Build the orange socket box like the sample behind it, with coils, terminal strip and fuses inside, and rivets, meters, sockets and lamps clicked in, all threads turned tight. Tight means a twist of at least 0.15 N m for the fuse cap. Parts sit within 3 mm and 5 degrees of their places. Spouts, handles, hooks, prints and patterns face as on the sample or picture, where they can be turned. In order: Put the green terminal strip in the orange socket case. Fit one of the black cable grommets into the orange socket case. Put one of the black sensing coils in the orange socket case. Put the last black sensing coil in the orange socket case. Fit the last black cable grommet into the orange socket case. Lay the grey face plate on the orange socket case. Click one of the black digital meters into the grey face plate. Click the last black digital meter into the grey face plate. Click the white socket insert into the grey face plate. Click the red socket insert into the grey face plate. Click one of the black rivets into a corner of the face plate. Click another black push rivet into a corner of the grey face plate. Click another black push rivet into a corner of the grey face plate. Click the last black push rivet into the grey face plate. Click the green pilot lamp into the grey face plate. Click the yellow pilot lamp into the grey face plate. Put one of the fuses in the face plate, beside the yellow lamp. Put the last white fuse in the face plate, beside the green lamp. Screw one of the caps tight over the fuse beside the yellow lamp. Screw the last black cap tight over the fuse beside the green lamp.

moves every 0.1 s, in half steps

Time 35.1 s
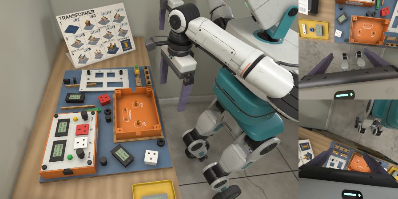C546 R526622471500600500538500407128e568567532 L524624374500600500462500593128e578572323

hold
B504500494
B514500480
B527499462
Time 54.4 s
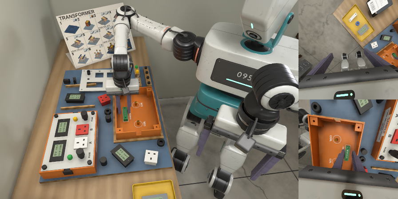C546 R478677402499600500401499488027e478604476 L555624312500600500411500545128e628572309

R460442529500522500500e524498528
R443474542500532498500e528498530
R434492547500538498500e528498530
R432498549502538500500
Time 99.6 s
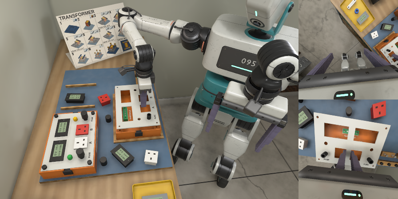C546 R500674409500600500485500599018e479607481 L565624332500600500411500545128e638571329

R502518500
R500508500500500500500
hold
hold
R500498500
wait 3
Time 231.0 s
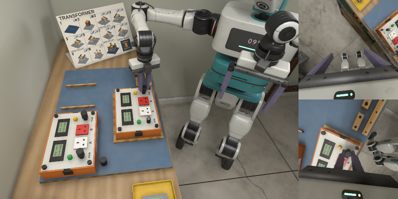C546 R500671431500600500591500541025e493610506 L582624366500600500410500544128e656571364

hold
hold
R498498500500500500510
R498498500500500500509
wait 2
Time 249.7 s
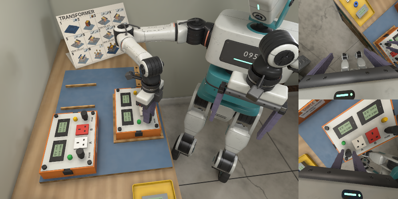C546 R507671386500600500540500592034e477615455 L569624342500600500411500545128e643571339

R500500500500394500500
R500500500498394500500
R500500500500394500500
R498500500500394500500
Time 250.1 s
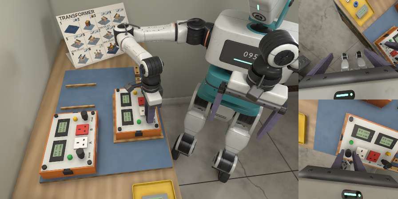C546 R507671387500600500461500592034e477614455 L569624342500600500411500545128e643571339

R500500500500394500500
R500500500500396500500e500496500
R500500500500394500500
R500500500498394500500
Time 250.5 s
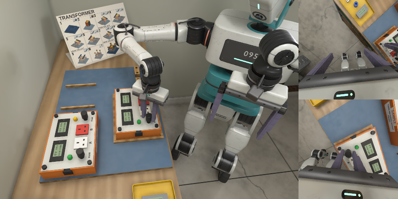C546 R507671387500600500406500534034e477614455 L569624342500600500411500545128e643570339

R500500500498394500500
R500500500500394500500
R500500500500394500500e500496498
R500500500500396500500
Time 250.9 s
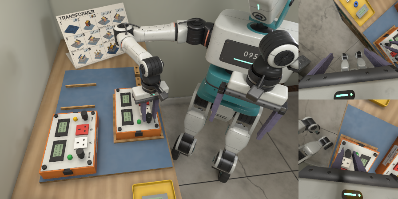C546 R506671387500600499411500455034e477614455 L569624342500600500411500545128e643571339

R500500500500396500500
R500500500500394500500
R500500500500402500500
R500500500500440500500
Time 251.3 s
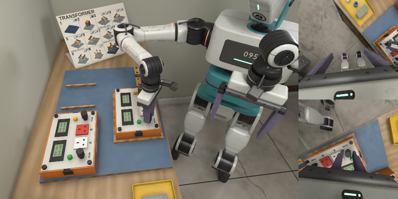C546 R507671387500600500464500407034e477614455 L569624342500600500411500545128e643571339

R500500500500480500500
hold
R500500500500500500478
hold
hold
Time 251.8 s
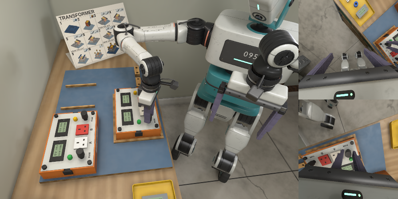C546 R507671387500600500468500405028e477614455 L569624342500600500411500545128e643571339

hold
R500500500500508500500
R500500500500546500500e500492498
R500500500500586500500
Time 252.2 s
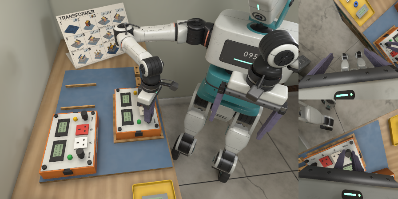C546 R507671387500600500454500411025e477614455 L569624342500600500411500545128e643571339

R500500500500602500500
R500500500500604500500
R500500500500606500500
R500500500500606500500
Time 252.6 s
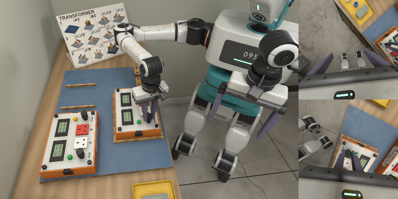C546 R507671387500600500404500471024e477614455 L569624342500600500411500545128e643571339

R500500500500606500500
R500500500500606500500e500494498
R500500500500606498500
R500498500500606498500
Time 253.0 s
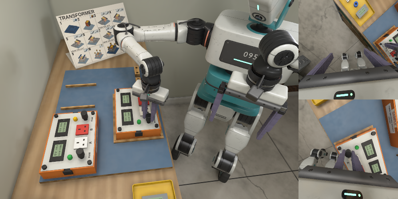C546 R506671387500600500414500550025e477614455 L569624342500600500411500545128e643571339

R500498500500606498500
R500498500500606498500
R500498500500604500500
R500498500500604500500
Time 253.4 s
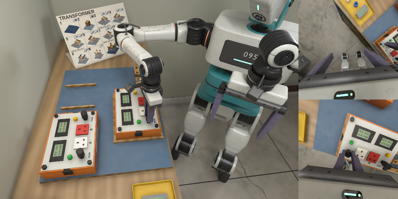C546 R506671387500600500477500597024e477614455 L569624342500600500411500545128e643571339

R500498500500606500500
R500498500500606500500e500492498
R500498498500606500500
R500498498500598500510
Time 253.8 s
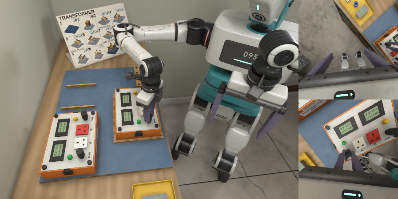C546 R506671387500600500555500584024e477614455 L569624342500600500411500545128e643571339

R500498500500560500500
R500498500500522500500
hold
hold
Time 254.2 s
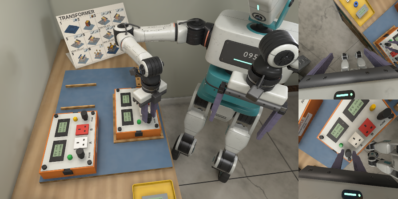C546 R506671387500600500576500565034e477614455 L569624342500600500411500545128e643571339

hold
R500500500500492500500
R500500500500456500500
R500500500500420500500
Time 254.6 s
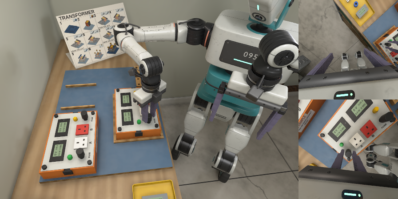C546 R506671386500600500565500576034e477614455 L569624342500600500411500545128e643571339

R500502500500404500500
R500502500500402500500
R500500500500402500500
R500498500500402500500e500496500
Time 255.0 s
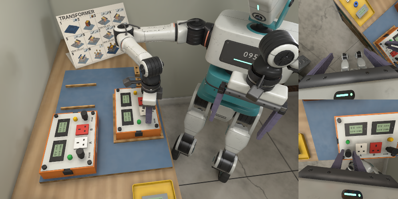C546 R506671386500600500496500600034e477615455 L569624342500600500411500545128e643571339

R500500500500402500500
R500500500500400500500
R500500500500400500500
R500500500500402500500
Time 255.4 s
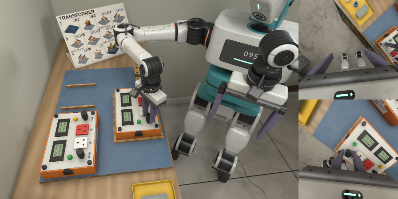C546 R506671386500600500428500570034e477614455 L569624342500600500411500545128e643571339

R500500500500402500500
R500500500500402498500e498494506
R500500500500402498500
R500498500498402500500
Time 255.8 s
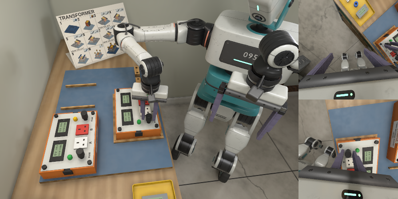C546 R506671387500600500400500501034e477614455 L569624342500600500411500545128e643571339

R502500500498400500500
R500500500500400500500
R500500500500402500500
R500500500500402500500
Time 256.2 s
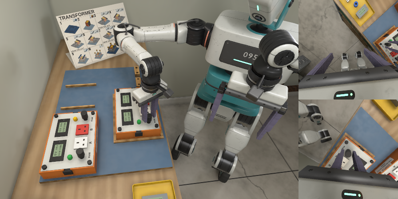C546 R507671386500600500427500432034e477614455 L569624342500600500411500545128e643571339

R500500500500402500500e500492498
R500500500500402500500
R500500500500402500500
R500502500500408500500
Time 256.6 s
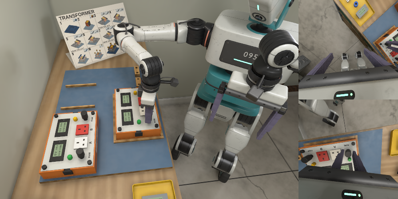C546 R507671387500600500494500400034e477614455 L569624342500600500411500545128e643571339

R500500500500444500500
R500500500500480500500
hold
hold
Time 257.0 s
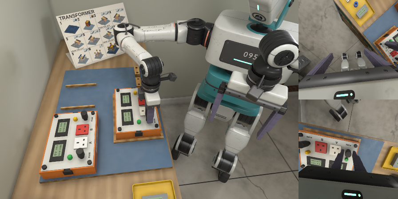C546 R507671387500600500520500402034e477614455 L569624342500600500411500545128e643571339

R500500500500502500478
hold
hold
hold
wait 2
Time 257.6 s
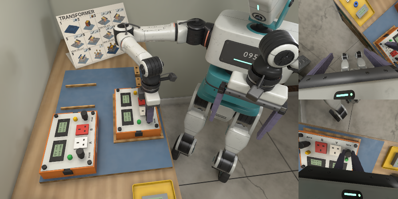C546 R507671387500600500519500402024e477614455 L569624342500600500411500545128e643571339

R500500500500506500500
R500500500500542500500
R500500500500580500500
R500500500500596500500
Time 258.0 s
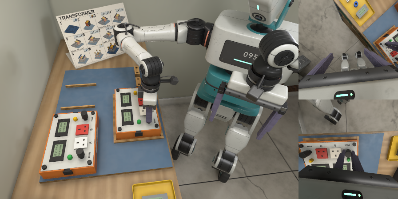C546 R507671387500600500488500401024e477614455 L569624342500600500411500545128e643571339

R500498500500598500500
R500498500500598500500
R500498500500600500500e500494500
R500498500500600500500
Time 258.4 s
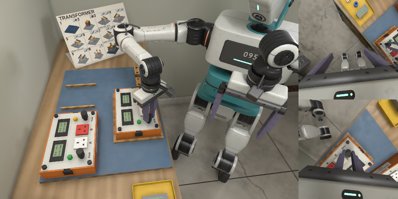C546 R507671387500600500422500437024e477614455 L569624342500600500411500545128e643571339

R500498500500598500500
R500498500500598500500
R500498500502598500500
R500498500502598500500
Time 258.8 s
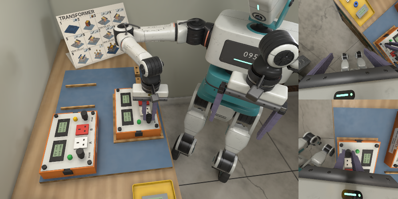C546 R507671387500600500400500507024e477614455 L569624342500600500411500545128e643571339

R500498500500600500500e500492498
R500498500500600500500
R500498500500598500500
R500498500500598500500
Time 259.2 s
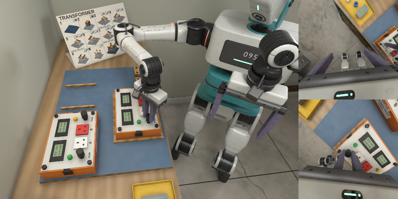C546 R506671387500600500433500574024e477614455 L569624342500600500411500545128e643571339

R500498500500600500500
R500498500500600500500
R500498500500598500500
R500498500500598500500
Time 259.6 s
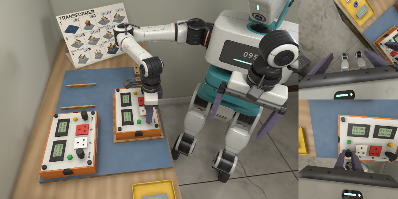C546 R506671387500600500503500600024e477614455 L569624342500600500411500545128e643571339

R500498500500598500500
R500496500500598498500e500494500
R500496500500592498500
R500498500500558500500
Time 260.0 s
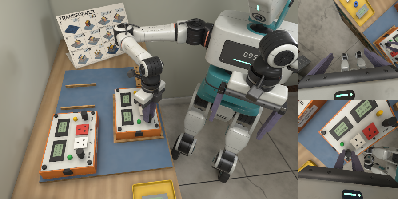C546 R506671387500600500569500572024e477614455 L569624342500600500411500545128e643571339

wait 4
R500496500
hold
hold
R500494500500500500510
hold
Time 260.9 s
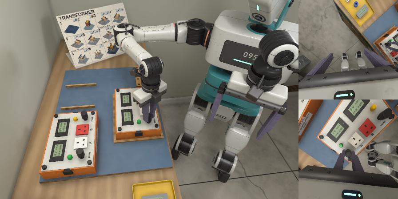C546 R506671387500600500575500566024e477614455 L569624342500600500411500545128e643571339

hold
hold
R500502500502478500500
R500502500500438500500
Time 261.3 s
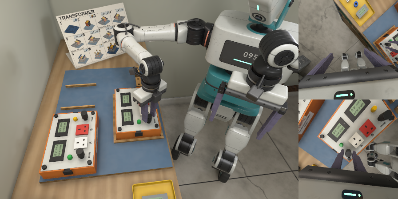C546 R506671386500600500570500571034e477614455 L569624342500600500411500545128e643571339

R502502500500410500500
R500500502500402500500
R500500500500402500500
R500500500500402500500e500494500
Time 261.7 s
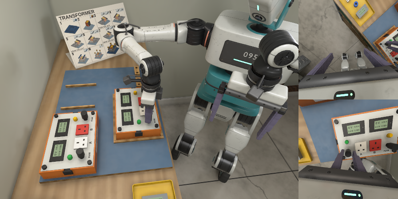C546 R506671387500600500506500600034e477615455 L569624342500600500411500545128e643571339

R500500500500400500500
R500500500500402500500
R500502500500402500500
R500500500500402500500
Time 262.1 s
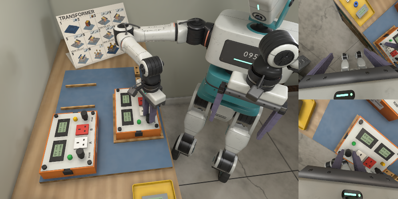C546 R507671387500600500435500576034e477614455 L569624342500600500411500545128e643571339

R500500500500402500500
R500500500500400500500
R500500500500400500500e500496500
R500500500500402500500
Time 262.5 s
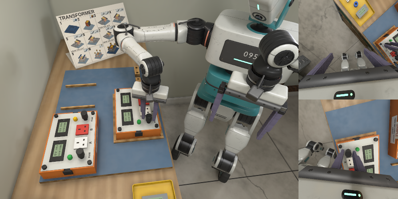C546 R507671387500600500401500510034e477614455 L569624342500600500411500545128e643570339

R500500500500402500500
R500500500500402498500
R500498500500402498500
R500500500498402500500
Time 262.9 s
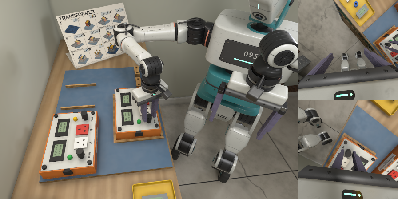C546 R507671387500600500421500439034e477614455 L569624342500600500411500545128e643570339

R500500500498400500500
R500500500500400500500e500496498
R500500500500402500500
R500500500500402500500
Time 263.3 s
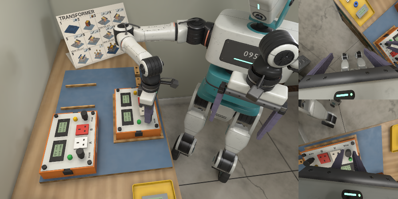C546 R507671387500600500485500401034e477614455 L569624342500600500411500545128e643570339

R500500500500424500500
R500500500500464500500
hold
hold
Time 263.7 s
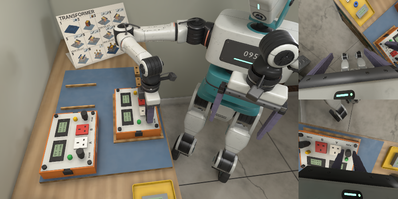C546 R507671387500600500520500402034e477614455 L569624342500600500411500545128e643570339

R500500500500502500478
hold
hold
hold
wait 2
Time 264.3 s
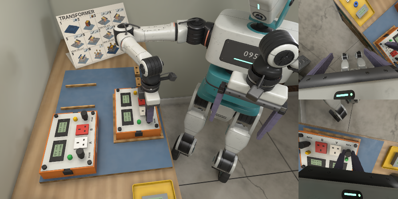C546 R507671387500600500519500402025e477614455 L569624342500600500411500545128e643570339

R500500500500522500500
R500500500500562500500
R500500500500588500500e500494498
R500500500500596500500
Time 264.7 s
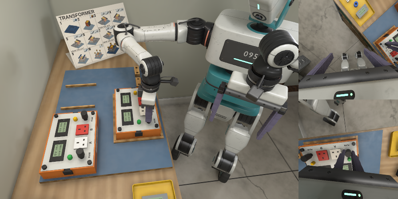C546 R507671387500600500479500402024e477614455 L569624342500600500411500545128e643571339

R500500500500598500500
R500500500502598500500
R500500500502598500500
R500500500500598500500
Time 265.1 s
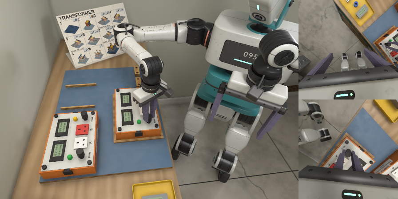C546 R507671387500600500418500443024e477614455 L569624342500600500411500545128e643571339

R500498500500598500500
R500498500502598500500e498494502
R500498500500596500500
R500498500500596500500
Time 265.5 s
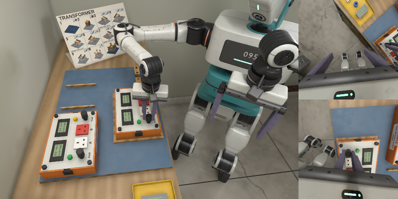C546 R507671387500600500401500515024e477614455 L569624342500600500411500545128e643571339

R500498500500598500500
R500498500500598500500
R500498500500598498500
R500498500500598498500
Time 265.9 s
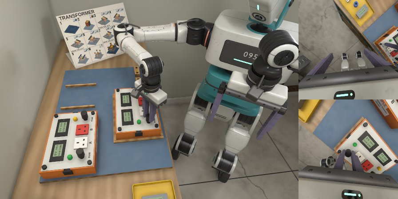C546 R506671387500600500438500578024e477614455 L569624342500600500411500545128e643571339

R500498500500598500500
R500498500500598500500e500492498
R500498500500598500500
R500498500500598500500
